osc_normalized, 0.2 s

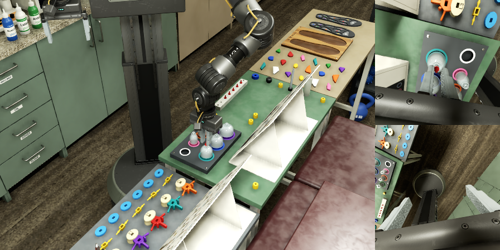R 365 -230 492, 0 0 -100, 0 -100 0, 110. L 491 201 99, 0 0 -100, -66 -75 0, 15. Base. Camera 1623 23 1125, -77 8 -64, 12 99 -2

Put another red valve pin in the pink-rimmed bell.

[0.000, 0.000, 0.000, 0.000, 0.000, 0.000, -1.00, -0.212, 0.079, 0.027, 0.000, 0.000, 0.000, 0.73, 0.000, 0.000, 0.000]
